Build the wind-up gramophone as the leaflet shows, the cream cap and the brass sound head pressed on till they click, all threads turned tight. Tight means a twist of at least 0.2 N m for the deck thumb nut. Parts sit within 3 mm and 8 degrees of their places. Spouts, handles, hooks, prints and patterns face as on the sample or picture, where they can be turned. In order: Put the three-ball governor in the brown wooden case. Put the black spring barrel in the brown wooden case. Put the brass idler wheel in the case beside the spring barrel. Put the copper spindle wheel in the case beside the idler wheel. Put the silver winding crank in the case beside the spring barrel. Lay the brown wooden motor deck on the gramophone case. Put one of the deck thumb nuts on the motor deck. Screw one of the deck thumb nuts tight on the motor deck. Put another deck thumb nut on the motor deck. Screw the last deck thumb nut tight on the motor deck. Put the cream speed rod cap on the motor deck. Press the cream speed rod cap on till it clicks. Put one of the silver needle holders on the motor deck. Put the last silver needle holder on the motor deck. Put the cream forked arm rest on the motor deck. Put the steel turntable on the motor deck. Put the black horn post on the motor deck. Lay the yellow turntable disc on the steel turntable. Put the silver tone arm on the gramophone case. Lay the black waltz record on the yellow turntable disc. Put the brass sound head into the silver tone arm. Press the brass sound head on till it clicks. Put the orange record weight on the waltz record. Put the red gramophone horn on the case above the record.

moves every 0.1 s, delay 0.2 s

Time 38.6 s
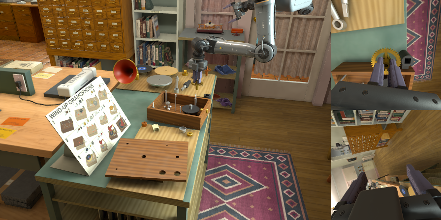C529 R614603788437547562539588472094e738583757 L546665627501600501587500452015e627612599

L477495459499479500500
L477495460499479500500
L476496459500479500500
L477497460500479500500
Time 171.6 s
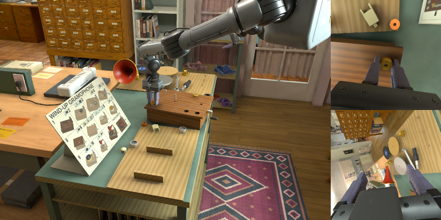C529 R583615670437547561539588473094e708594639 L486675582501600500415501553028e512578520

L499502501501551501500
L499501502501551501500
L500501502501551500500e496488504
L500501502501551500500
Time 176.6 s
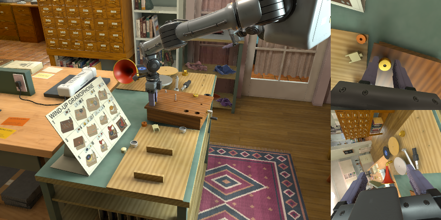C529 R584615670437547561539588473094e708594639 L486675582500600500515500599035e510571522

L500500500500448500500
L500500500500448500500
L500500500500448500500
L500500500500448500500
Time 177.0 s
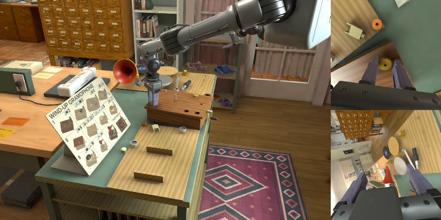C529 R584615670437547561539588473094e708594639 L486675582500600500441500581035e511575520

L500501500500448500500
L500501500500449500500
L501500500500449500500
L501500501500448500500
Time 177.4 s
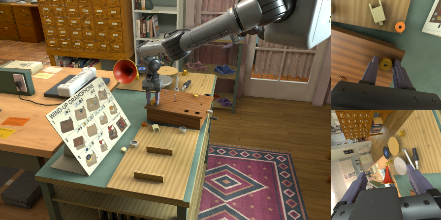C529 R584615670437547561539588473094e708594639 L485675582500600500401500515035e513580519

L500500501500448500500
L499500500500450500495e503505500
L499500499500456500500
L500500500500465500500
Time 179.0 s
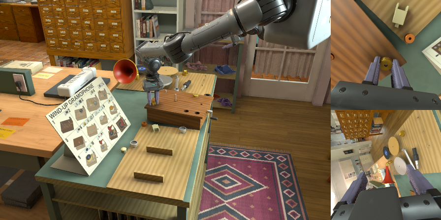C529 R583615670437547561539588473094e708594639 L486675582500600500402500480028e514582519

L500502501501551500500
L500503501501551501500e494490502
L500502501501552501500
L500502501501551501500
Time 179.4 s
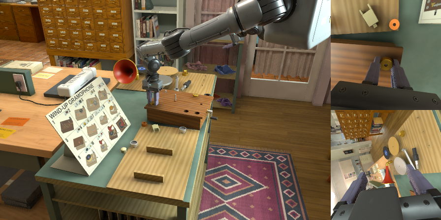C529 R583615669437547561539588473094e708594639 L486675582501600500416501554028e513579520

L500502502501551501500
L500501502501551501500
L500501502501551501500
L500501502501551500500
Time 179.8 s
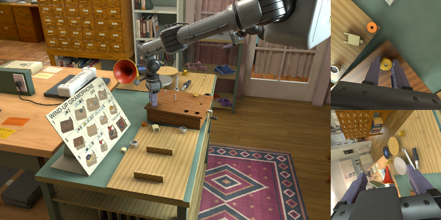C529 R583615669437547561539588473094e708594639 L486676581501600499479501598028e511574521

L500501503501551500500
L500501503501551500500
L500501503501552500500
L500501503501551500500
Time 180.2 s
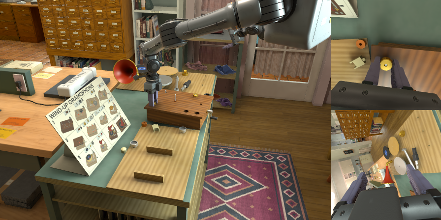C529 R583615669437547561539588473094e708594639 L486676581500600499553501585028e509570523

L500501503501551500500
L500501504501552500500
L501501504501551500500
L501501504501551500500
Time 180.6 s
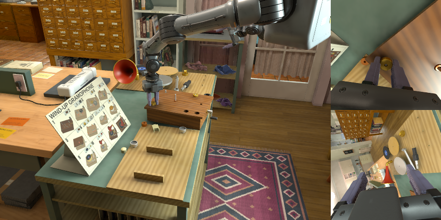C529 R583615669437547561539588473094e708594639 L485676581500600499597500523028e508566524

L501502504501551500500e500486509
L501502503501551500500
L501501503501552500500
L502502503501550500500
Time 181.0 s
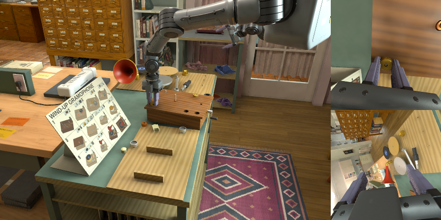C529 R583615669437547561539588473094e708594639 L485676581500600499586499449028e508560527

L502502503501544500500
L502502503501535500500
L502502503501520500500
hold
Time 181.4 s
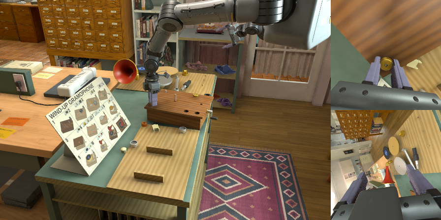C529 R583615670437547561539588473094e708594639 L485675581500600499533499406028e508555531

L502502502501501500500
hold
L502502502501499500510
L502502502501499500507
hold
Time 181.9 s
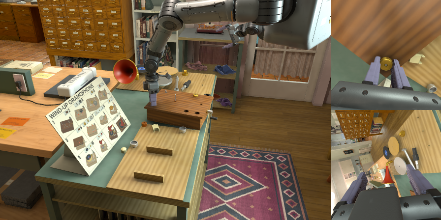C529 R583615670437547561539588473094e708594639 L485675581500600499521499402028e509554532

hold
hold
L499498500
L500498500500498500500
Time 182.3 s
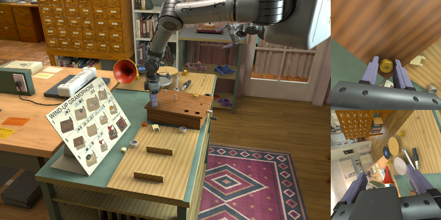C529 R584615670437547561539588473094e708594639 L486676582500600500522500402035e509554532

L500499500500486500500
L500500500500472500500
L500500500500459500500
L500500500500451500500
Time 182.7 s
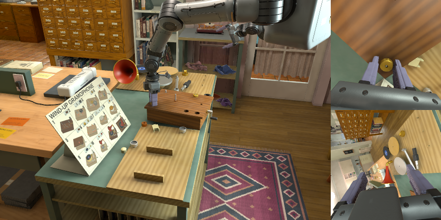C529 R584615670437547561539588473094e708594639 L486675582500600500536500407035e508554532

L500500500500449500500
L500500500500449500500
L499500500500448500500
L500500500500448500500
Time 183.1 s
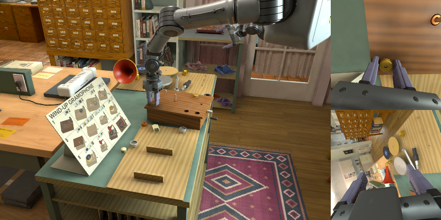C529 R584615670437547561539588473094e708594639 L486675582500600500589500454035e508559528

L500500500500448500500
L500500500500448501500
L500500500500448501500
L500501500500448500500
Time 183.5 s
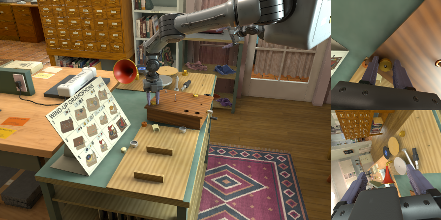C529 R584615670437547561539588473094e708594639 L485675582500600500595500532035e508564525

L500501500500448500500
L500500500500448500500
L500500500500449500500
L500500500500448500500
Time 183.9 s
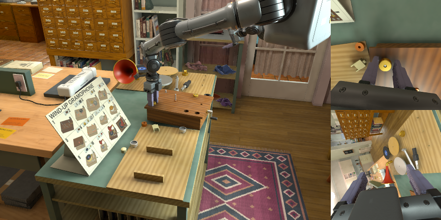C529 R584615670437547561539588473094e708594639 L486675582500600500544500590035e509570523

L500500501500448500500
L500500500500448500500
L500500500500448500500
L500500500500448500500
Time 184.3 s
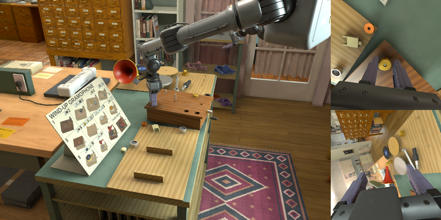C529 R584615670437547561539588473094e708594639 L486675582500600500467500595035e510574521

L500500500500448500500
L500501500500449500500e503506499
L500500500500448500500
L500500501500448500500
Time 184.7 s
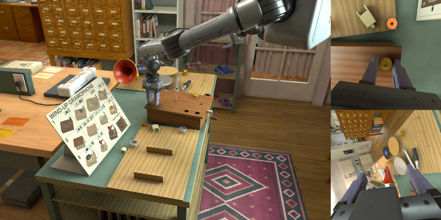C529 R584615670437547561539588473094e708594639 L486675582500600500410500543035e512579520

L501500500500448500500
L501500500500448500500
L500500500500448500500
L500500500500449500495
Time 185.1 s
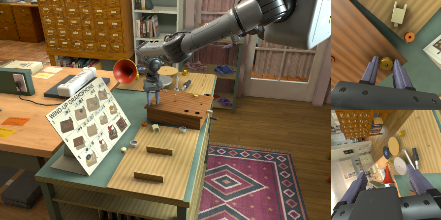C529 R584615670437547561539588473094e708594639 L486675582500600500406500466035e514582519

L500500500500456500500
L499500500500465500500
L500500500500480500500
hold
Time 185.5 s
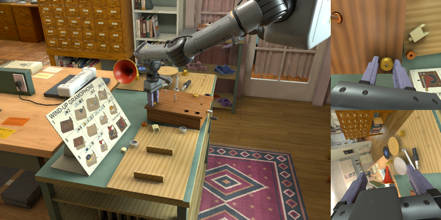C529 R584615670437547561539588473094e708594639 L486675582500600500450500413035e516585519

L501500501500499500495
L500500501500503500500
L501500502500516500495
L501500502501530500500
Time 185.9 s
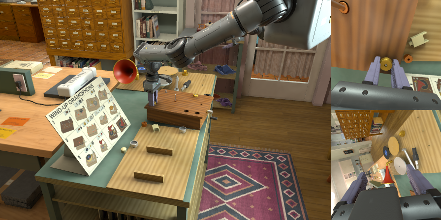C529 R583615669437547561539588473094e708594639 L485675581500600499461499408028e516586519

L501500502501543499500
L501500501500551500500
L501501501500554500500e494489501
L500501501500555500500
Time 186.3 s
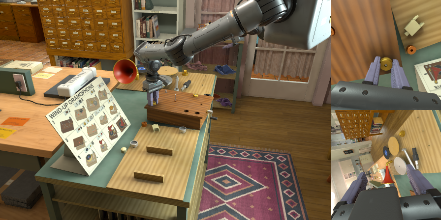C529 R583615669437547561539588473094e708594639 L485675582500600500421500438027e515585519

L500502501500555500500
L500502501501556500500
L500503501501556501500
L500503502501555501500
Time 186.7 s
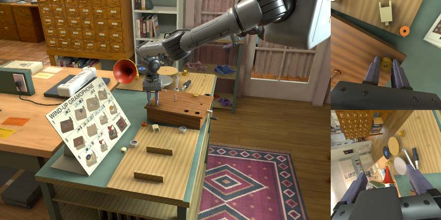C529 R583615670437547561539588473094e708594639 L486675582501600499401501516027e513580520

L500502502501555501500
L500502502501555501500
L500502502501555501500
L500502502501555501500
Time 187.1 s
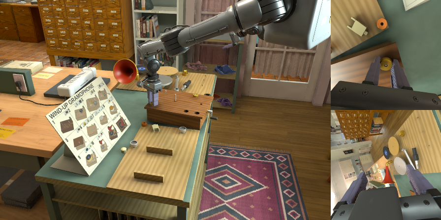C529 R583615669437547561539588473094e708594639 L486676581501600499446501584027e512576521

L500502502501555501500
L500502502502555501500e495488502
L501501503501555500500
L501501503501555500500
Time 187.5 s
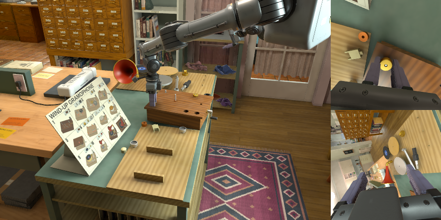C529 R583615669437547561539588473094e708594639 L485676581500600499525501597027e510572522

L501501503501555500500
L501502503501555500500
L501502503501555500500
L501502503501555500500
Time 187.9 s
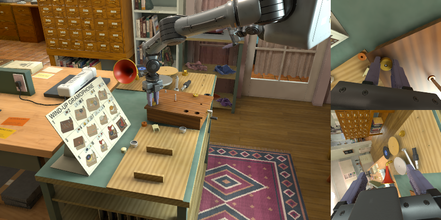C529 R583615669437547561539588473094e708594639 L485676581500600499588501547027e509567524

L501502503501555500500
L501502503501555500500
L501502503501555500500
L501502503501554500500
